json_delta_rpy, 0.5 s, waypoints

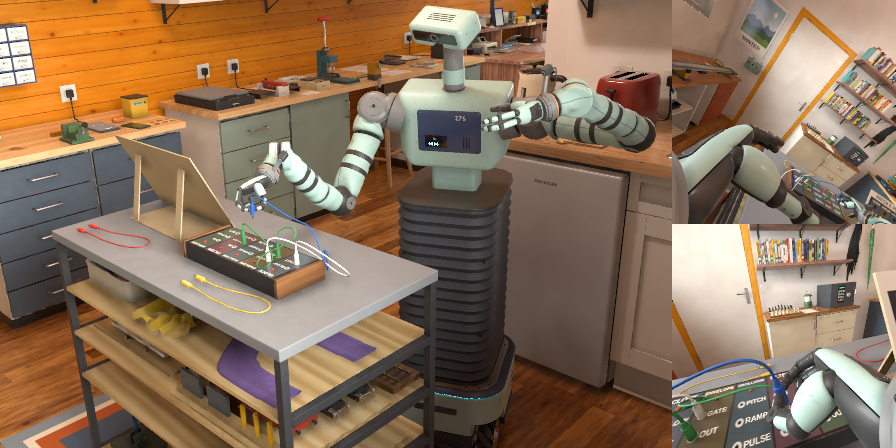R 616 -397 126, 66 40 -64, 52 -85 0, 2, tips 15 27 90, 16 46 92, 6 38 53. L 515 186 380, -3 -98 -18, -99 1 13, 81, tips 13 10 103, 18 -89 104, 3 -89 105. Base. Camera 2167 454 748, -87 -35 -35, -36 93 -4

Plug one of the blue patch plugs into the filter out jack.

{"right": {"position": {"x": 5.8, "y": 1.4, "z": -43.3}, "rotation": {"roll": 2.8, "pitch": -4.9, "yaw": -1.8}, "grip": 0.00, "thumb": {"thumb_x": 1.9, "thumb_y": 9.1, "thumb_z": -3.9}, "index": {"index_x": 1.6, "index_y": -8.2, "index_z": -5.2}, "middle": {"middle_x": 0.0, "middle_y": 0.0, "middle_z": -0.1}}, "left": {"position": {"x": -0.2, "y": 0.6, "z": 0.2}, "rotation": {"roll": -0.2, "pitch": -0.1, "yaw": 0.2}}, "base": {"forward": -0.2, "left": 1.0, "turn_left": 0.0}}
